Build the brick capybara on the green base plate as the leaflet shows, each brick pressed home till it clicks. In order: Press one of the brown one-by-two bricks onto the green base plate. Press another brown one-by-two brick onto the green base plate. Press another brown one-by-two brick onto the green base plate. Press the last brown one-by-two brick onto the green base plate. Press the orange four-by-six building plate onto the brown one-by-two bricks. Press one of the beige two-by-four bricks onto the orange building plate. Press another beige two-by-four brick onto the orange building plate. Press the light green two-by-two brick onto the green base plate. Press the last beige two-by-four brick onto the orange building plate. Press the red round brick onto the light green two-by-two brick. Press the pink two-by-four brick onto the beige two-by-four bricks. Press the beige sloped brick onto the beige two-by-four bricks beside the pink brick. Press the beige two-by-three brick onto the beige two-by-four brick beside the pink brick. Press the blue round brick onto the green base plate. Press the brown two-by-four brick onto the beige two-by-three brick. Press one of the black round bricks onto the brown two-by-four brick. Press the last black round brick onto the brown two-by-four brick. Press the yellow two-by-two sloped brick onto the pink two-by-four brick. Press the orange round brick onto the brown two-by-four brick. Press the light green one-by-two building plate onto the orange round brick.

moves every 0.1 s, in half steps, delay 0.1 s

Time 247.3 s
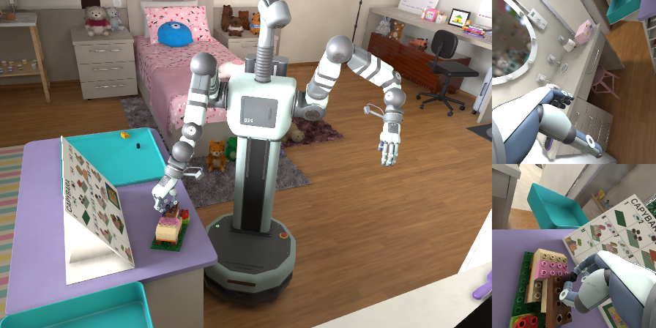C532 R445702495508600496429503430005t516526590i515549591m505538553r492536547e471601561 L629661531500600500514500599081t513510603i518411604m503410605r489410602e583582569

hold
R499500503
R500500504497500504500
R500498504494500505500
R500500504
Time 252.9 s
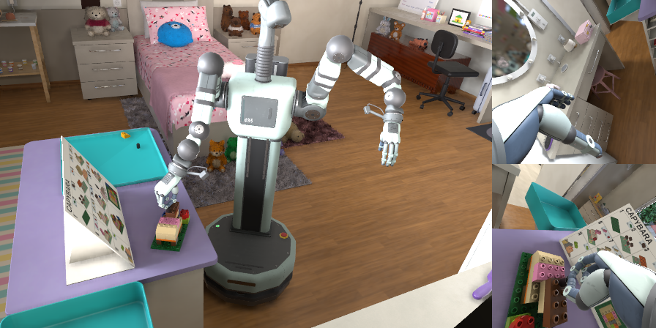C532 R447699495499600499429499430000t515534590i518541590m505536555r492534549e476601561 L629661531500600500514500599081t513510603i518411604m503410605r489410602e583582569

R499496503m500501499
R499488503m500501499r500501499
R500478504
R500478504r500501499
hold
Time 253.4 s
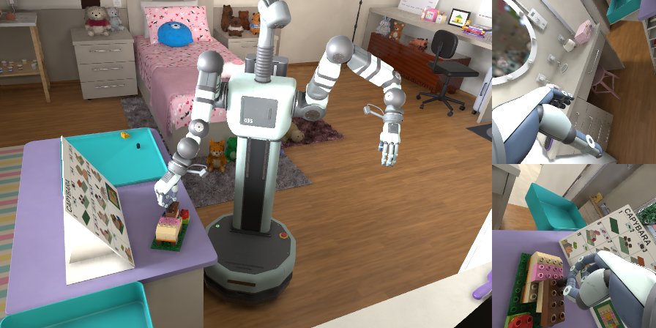C532 R447697495500600500429500430000t514534590i518541591m505538553r492535547e476599563 L629661531500600500514500599081t513510603i518411604m503410605r489410602e583582569

hold
hold
hold
R497486504
R494474507t500501498i499500498m500500502r500500502
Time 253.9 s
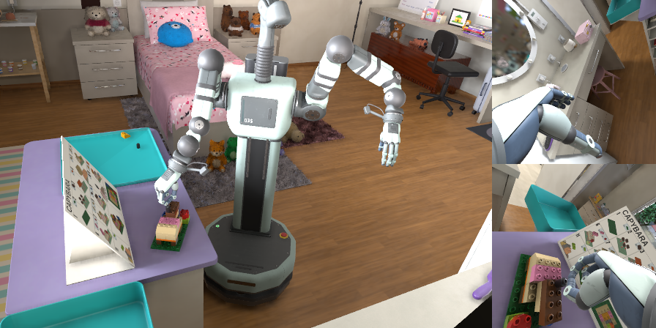C532 R447695495500600500429500430000t514534590i518541591m505538553r492536547e476598563 L629661531500600500514500599081t513510603i518411604m503410605r489410602e583582569

R480470523500502500500t500493500i498509500m500499506r500498505
R460472541500506500500t500487500i498516501m500500506r500499506
R437484563500510500500t500488501i498514501m500500505
R420498583500514500500m500500504r500499504
R412506590500518500500i499503500r500499503
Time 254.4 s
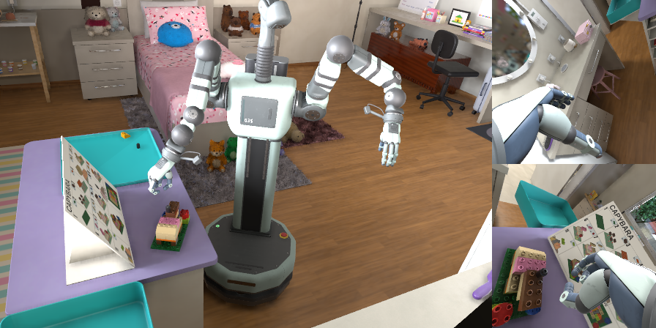C532 R439689503500600500426500433010t514523590i516555592m505537559r492535552e473592570 L629661531500600500514500599081t513510603i518411604m503410605r489410602e583582569

R411508591500522500500t500501500i499500500
R411508593500524500500t500501500
R411508593500524500500
R411510593500524500500
R411510593501524502500
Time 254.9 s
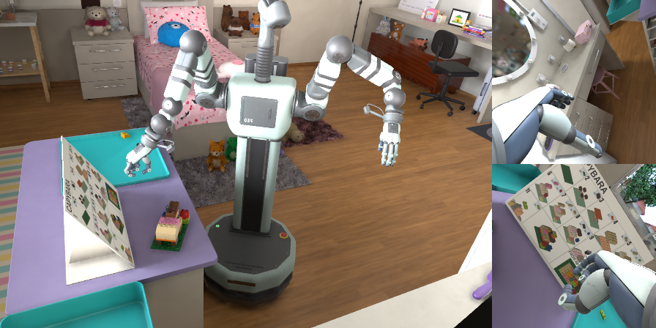C532 R415691529500600500414500449013t514522591i514557592m505537562r492534555e459587578 L629661531500600500514500599081t513510603i518411604m503410605r489410602e583582569

R415510596501524502500
R420510598500524500500
R427510603500524500500
R433512610500522500500e456502534
R444514615500522500500e473504517
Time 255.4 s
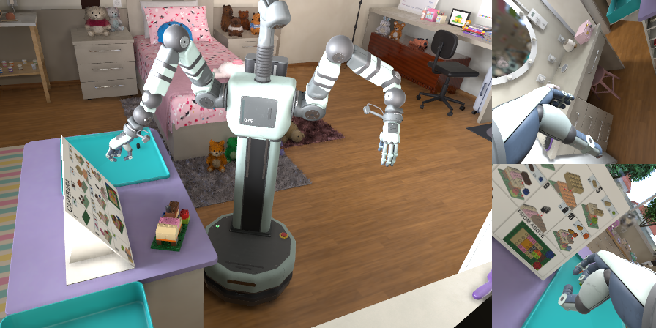C532 R392695556500600500404500470013t514522591i514557592m505537562r492534555e444587587 L629661531500600500514500599081t513510603i518411604m503411605r489410602e583582569

R457514618501524502500e488508497
R472514622501524502500e490512489
R483514623500524500500e482512495
R500516626500524500500e476514500
R514518626498524501500e470514507
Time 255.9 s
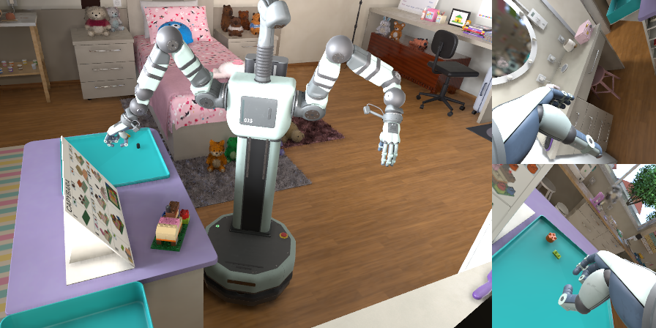C532 R381699589500600500400500492013t514522591i514557592m505537562r492534555e438589589 L629661531500600500514500599081t513510603i518411604m503410605r489410602e583582569

R524518626500524500500e460520514
R527520622500522500500e451526519
R524528611500518500500e439534531
R520534594500514500500e432544539
R516540570500508500500e436546542
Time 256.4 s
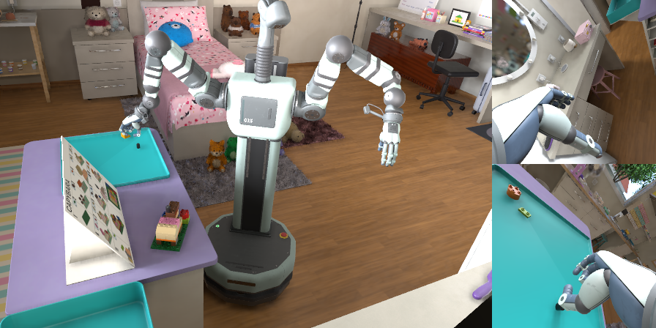C532 R387706622500600500401500513013t514522591i514557592m505537562r492534555e425595595 L629661531500600500514500599081t513510603i518411604m503410605r489410602e583583569

R511544546500504500500e444550531
R506536522e462542509
R501522506e479530497
R500510500
hold
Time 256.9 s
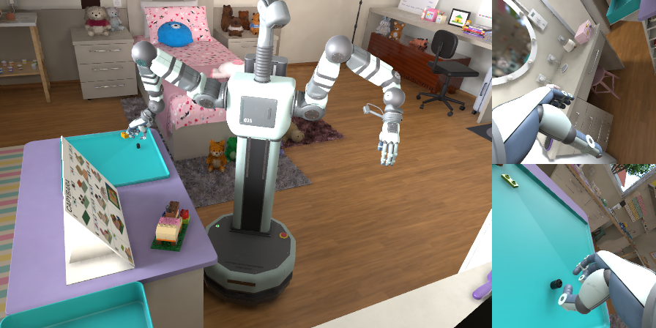C532 R390715633500600500402500517013t514522591i514557592m505537562r492534555e412607601 L628661531500600500514500599081t513510603i518411604m503410605r489410602e583583569

hold
hold
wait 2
R503498501
R504498500
hold
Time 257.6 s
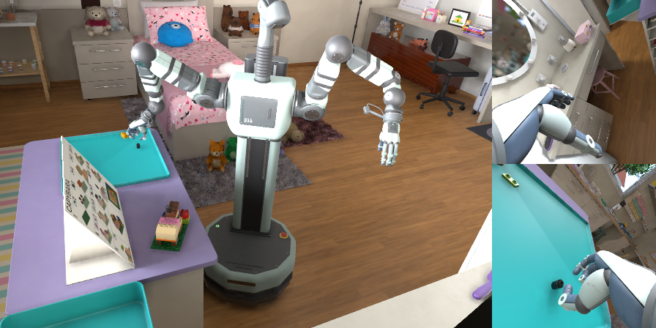C532 R390716633500600500402500517013t514522591i514557592m505537562r492534555e412607601 L628661531500600500514500599081t513510603i518411604m503410605r489410602e583582569

hold
hold
R501508502
R501518502
R501528502
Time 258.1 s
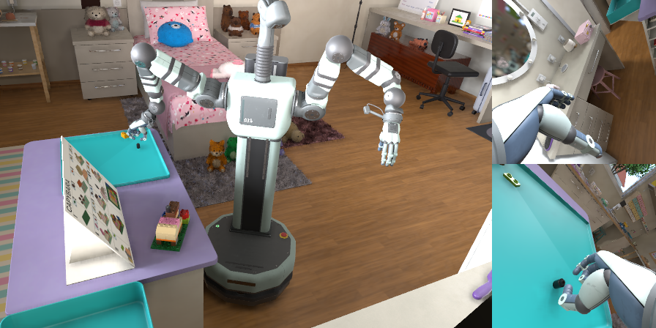C532 R390717632500600500401500517013t514522591i514557592m505537562r492534555e412608601 L629661531500600500514500599081t513510603i518411604m503410605r489410602e583582569

R501534502
R501528502
R501518502
hold
hold
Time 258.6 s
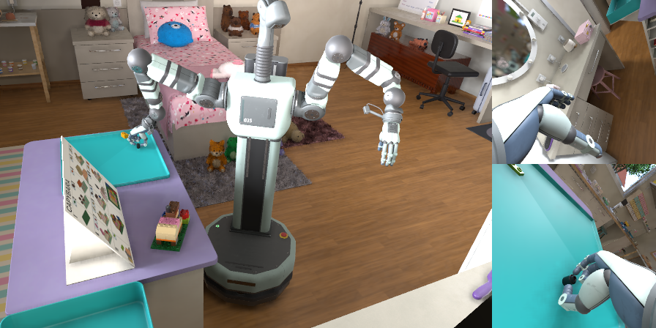C532 R390724632500600500402500517013t514522591i514557592m505537562r492534555e407614604 L628661531500600500514500599081t513510603i518411604m503410605r489410602e583582569

hold
Rt500503500i500497500
Rt500504500i500495500
Ri501495500
Rt501503500i501495500
Ri501495500
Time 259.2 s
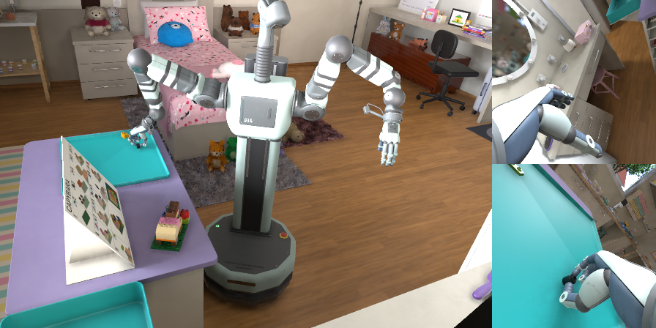C532 R390724632500600500402500517007t514525591i515552592m505537562r492534555e407614604 L628661531500600500514500599081t513510603i518411604m503410605r489410602e583582569

Rt500498500i500499500
Rt500500498i500498498r500500499
Rt500504497i500496497m500500497r500500498
Rt501506497i501495497r500500497
hold
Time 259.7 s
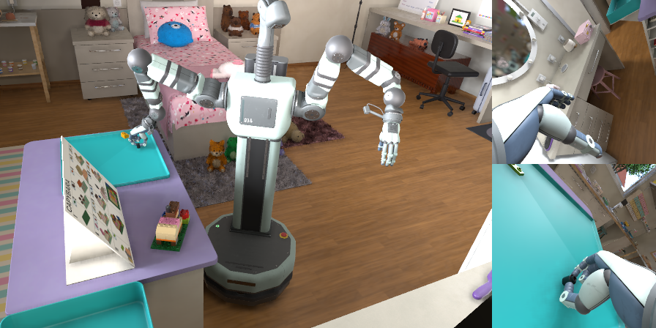C532 R390724632500600500402500517005t515526589i515550591m505537560r492534554e407614604 L628661531500600500514500599081t513510603i518411604m503410605r489410602e583582569

R501492502t500505499i501494498m500500497r500500498
R501480502r500500498
R501458497t500506498m500500497r500500498
R500432491500498500500m500500497r500500498
R496420469500494500500
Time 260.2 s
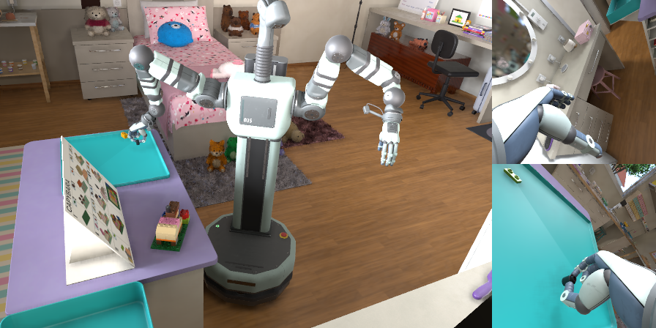C532 R390717632500600500401500517005t514526590i515550591m506537556r492534551e410610602 L628661531500600500514500599081t513510603i518411604m503410605r489410602e583582569

R491422434500486500500m500500498r500500498
R486436405500478500500
R482456387500472500500
R482470378500468500500m500501499r500501499
R487474375500468500500
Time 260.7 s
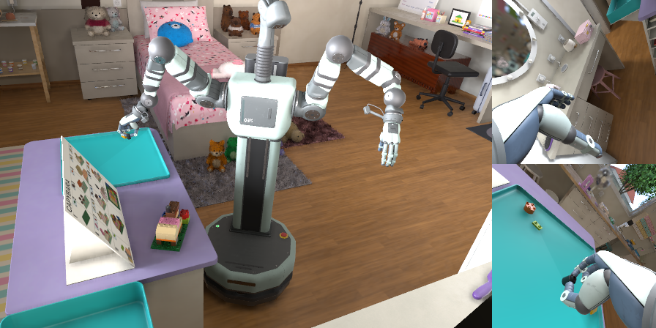C532 R386700608500600500400500498005t514526590i515550591m506537554r492534548e432596582 L629661531500600500514500599081t513510603i518411604m503410605r489410602e583582569

R498476375500468500500
R510478376500468500500
R520480375499468498500r500501499
R532484376497466499500
R543486382498466501500e572510470
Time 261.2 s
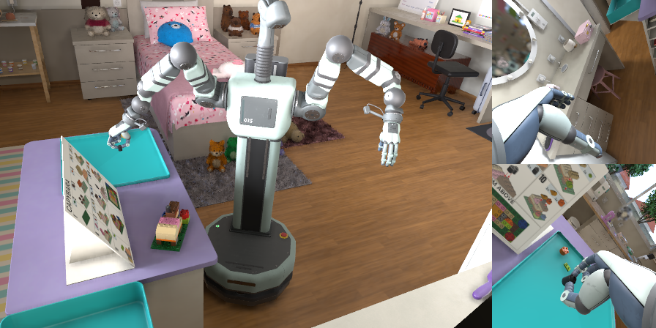C532 R387694573500600500405500467005t514526590i515550591m506538553r492535547e453596569 L629661531500600500514500599081t513510603i518411604m503410605r489410602e583582569

R555488387500468500500
R567492390500468500500
R575496398500468500500e566504495
R581498404499468498500e545484516
R585498409497468499500e524470531
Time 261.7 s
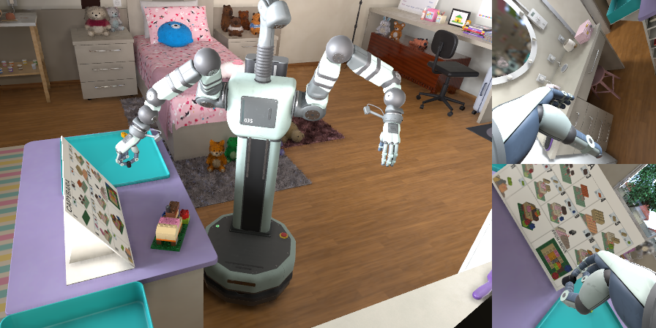C532 R405692541500600501420500440005t514526590i515550591m506538553r492536547e473598563 L629661531500600500514500599081t513510603i518411604m503410605r489410602e583582569

R589500411500468500500e508470531
R589500411500468500500e492476526
R590500411499468498500e495488513
R592500410499468498500e497500499
R589502413500472500500e502508490
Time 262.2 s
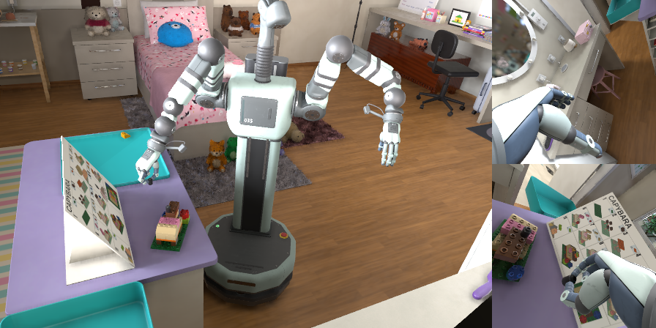C532 R430692515500600500442500418005t514526590i515550591m506538553r492536547e476592570 L629661531500600500514500599081t513510603i518411604m503410605r489410602e583582569

R582504421500478500500e499514485
R570506433499484498500e504518480
R555508447499490498500e499518480
R536510465e494516483
R520512482e496514486
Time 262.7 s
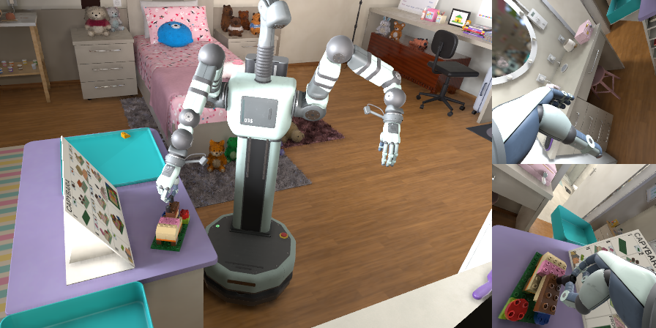C532 R450693496500600501456501410005t514526590i515550591m506538553r492536547e477595567 L629661531500600500514500599081t513510603i518411604m503410605r489410602e583582569

R508508494
R500504500
R499500503
hold
hold
hold
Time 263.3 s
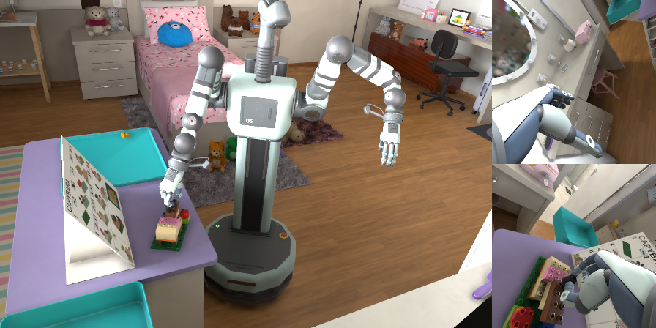C532 R452695494500600500456500410005t514526590i515550591m506538553r492536547e476597565 L629661531500600500514500599081t513510603i518411604m503410605r489410602e583582569

hold
R495500503
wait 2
R499498503
hold
R499500503
R499506503496500502500
R497514504495498504500
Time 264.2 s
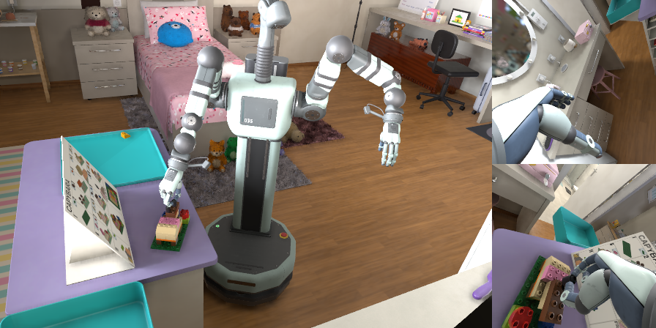C532 R451695494500600500456500410005t514526590i515550591m506538553r492536547e476597565 L629661531500600500514500599081t513510603i518411604m503410605r489410602e583582569

R497518504495498504500
R496520502
R496514502498500501500
R495506503
R496504502
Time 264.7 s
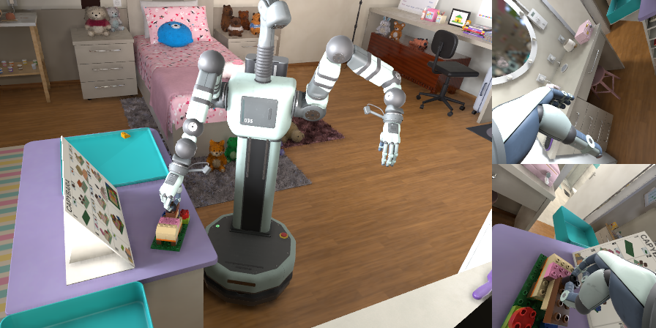C532 R451700494497600497457496410005t514526590i515550591m506538553r492536547e477599563 L629661531500600500514500599081t513510603i518411604m503410605r489410602e583582569

hold
R499502503
hold
hold
hold
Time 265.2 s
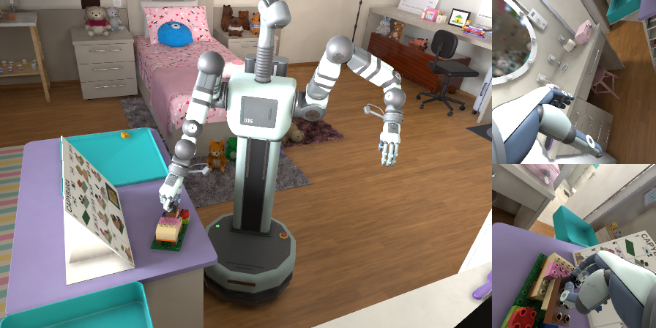C532 R450701494497600497457496410005t514526590i515550591m506538553r492536547e477600562 L629661531500600500514500599081t513510603i518411604m503410605r489410602e583582569

hold
R498496501
R496496502
hold
R496498502
hold
Rt501505499i501494497r500501500
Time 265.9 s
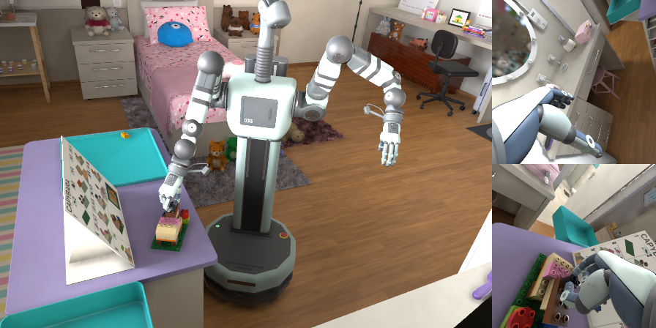C532 R450700494497600497457496410005t514526590i515550591m506538553r492536547e476600562 L629661531500600500514500599081t513510603i518411604m503410605r489410602e583582569

hold
hold
R498502501499500498500
R498504501
R498506501
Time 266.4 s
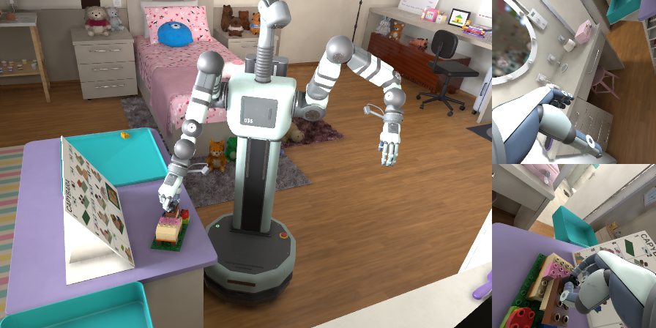C532 R450700494498600497457496410005t514526590i515549591m506538553r492537547e476600562 L629661531500600500514500599081t513510603i518411604m503410605r489410602e583582569

R499506503
R499506503
R499508503502500499500
R499510503
R499508503
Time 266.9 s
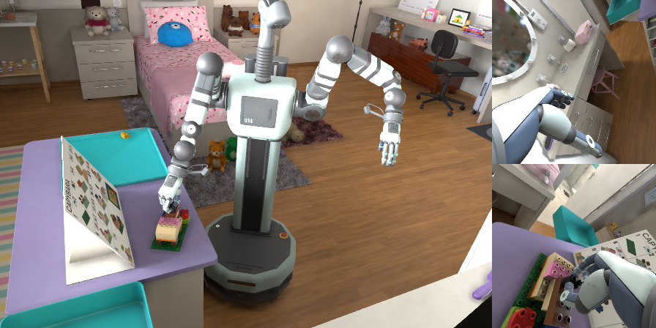C532 R450702494498600497457496410005t514526590i515549591m506538553r492537547e476601561 L629661531500600500514500599081t513510603i518411604m503410605r489410602e583582569

R499506503
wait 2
R499502503t500503499i500497499
R499500503t500501500i500499500
R497498504t500499500i500501500
R497496504
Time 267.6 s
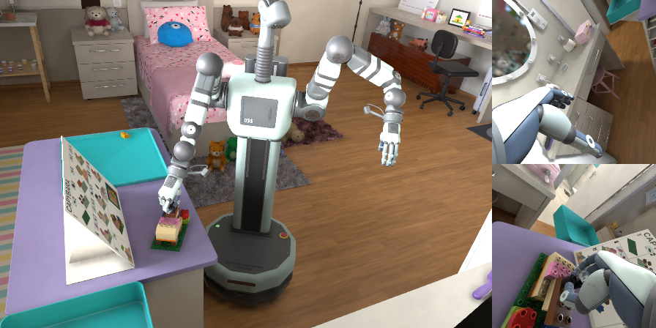C532 R450702494498600497457497410006t514525590i515550591m506538553r492537547e476601561 L629661531500600500514500599081t513510603i518411604m503410605r489410602e583582569

R496496502t500498500i500501500
R498492501t500498500
R499480503t499495500i499505499
R496472506t499491501i499510500m500499504r500499504
R484466518500502500500t499490501i498512500m500498506
